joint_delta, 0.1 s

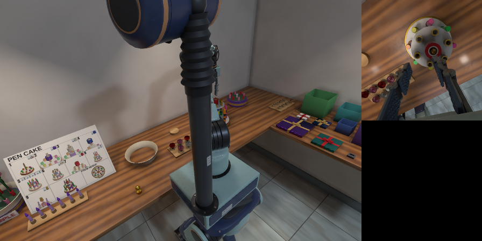R joints 24 49 -39 63 30 75 -41, 483 -433 256, 2 -2 -100, -31 -95 1, 48. Torso joints 376. Base. Camera -355 355 773, 72 -44 -53, -57 -81 -11

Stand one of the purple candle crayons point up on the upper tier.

R433432502620480448483478 B500500500
